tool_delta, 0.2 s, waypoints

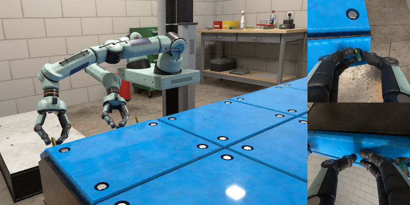R -185 447 1203, 16 56 -81, 92 22 33, 6, tips 0 -16 177, 15 10 174, -15 14 178. L -416 437 1024, 12 84 -53, -84 -20 -51, 21, tips 0 21 176, 15 -24 179, -15 -22 178. Camera 483, -1 28 96, 100 3 0

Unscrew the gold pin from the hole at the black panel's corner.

R506508511499499501521t500500500i500542510m500500500 L498502501500500500498t500499500i500503500m500502500
